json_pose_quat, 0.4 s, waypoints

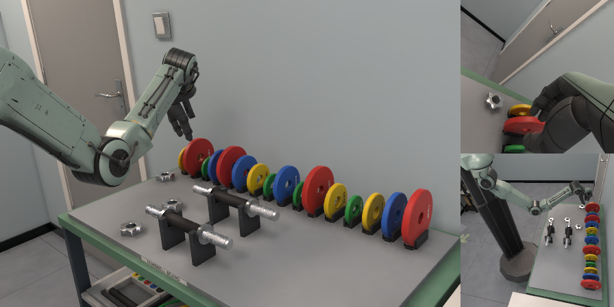R 443 594 182, 20 13 -97, -24 97 7, 33, tips 20 29 149, 31 81 150, 8 81 150, -13 49 80. Base. Camera 387 -696 554, 13 93 -33, 98 -17 -8
{"arm": {"position": [0.443, 0.594, 0.182], "rotation": [0.110, -0.117, 0.986, 0.051], "gripper": 0.033, "thumb": [0.020, 0.029, 0.149], "index": [0.031, 0.081, 0.150], "middle": [0.008, 0.081, 0.150], "ring": [-0.013, 0.049, 0.080]}, "base": [0.000, 0.000, 0.000]}

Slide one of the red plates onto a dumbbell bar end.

{"arm": {"position": [0.459, 0.633, 0.199], "rotation": [0.133, -0.250, 0.958, 0.051], "gripper": 0.027, "thumb": [0.019, 0.032, 0.149], "middle": [0.008, 0.081, 0.149]}}
